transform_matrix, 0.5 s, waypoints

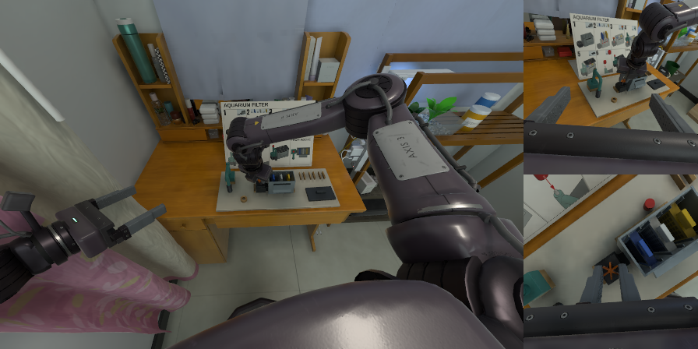R 561 -171 84, 25 -26 -93, -73 -68 -1, 21. L 422 152 290, 58 -76 -30, -76 -63 14, 110. Base. Camera 129 -25 620, 63 -22 -74, -33 -94 0
right matrix: 0.633 -0.733 0.248 0.561 -0.685 -0.680 -0.260 -0.171 0.360 -0.006 -0.933 0.084; gripper: 0.021
left matrix: 0.295 -0.762 0.577 0.422 -0.153 -0.633 -0.759 0.152 0.943 0.136 -0.303 0.290; gripper: 0.110
base: 0.000 0.000 0.000

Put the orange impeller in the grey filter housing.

right matrix: 0.633 -0.733 0.249 0.561 -0.685 -0.681 -0.260 -0.170 0.360 -0.006 -0.933 0.070; gripper: 0.018
left matrix: 0.296 -0.762 0.576 0.422 -0.152 -0.633 -0.759 0.152 0.943 0.138 -0.303 0.290
